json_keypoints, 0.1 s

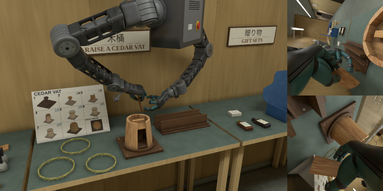R 187 -44 182, 97 21 -14, -25 83 -50, 70, tips 15 4 124, 23 89 126, 6 89 125, -10 40 66. L 197 34 230, 26 -64 -73, 84 51 -15, 7, tips 15 -36 124, 24 -58 125, 6 -59 124, -10 -42 56. Base. Camera -464 1096 692, 48 -81 -33, -86 -51 -1
{"right": {"points": [71.0, -69.1, 198.5, 198.5, -81.2, 204.2, 175.8, -6.4, 159.5], "thumb": [15.0, 4.3, 124.5], "index": [23.5, 89.2, 125.6], "middle": [6.5, 89.4, 125.1], "ring": [-9.9, 40.4, 66.2]}, "left": {"points": [166.5, 111.1, 316.6, 208.8, 41.5, 227.4, 185.6, 27.5, 231.6], "thumb": [14.7, -35.8, 123.7], "index": [24.3, -57.7, 125.3], "middle": [6.1, -58.7, 124.4], "ring": [-10.0, -42.0, 56.1]}, "base": [0.0, 0.0, 0.000]}

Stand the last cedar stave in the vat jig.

{"right": {"points": [71.7, -61.7, 213.1, 194.2, -97.8, 201.7, 182.8, -13.5, 170.9], "thumb": [15.0, 3.8, 124.4], "index": [23.4, 89.4, 125.6], "middle": [6.5, 89.8, 125.1]}, "left": {"points": [166.5, 111.4, 317.0, 205.7, 39.9, 228.4, 188.8, 29.6, 231.5], "thumb": [17.0, -56.6, 115.3], "index": [21.5, -46.7, 120.7], "middle": [5.5, -49.1, 120.0], "ring": [-10.0, -41.2, 56.6]}, "base": [-0.1, 0.0, 0.000]}
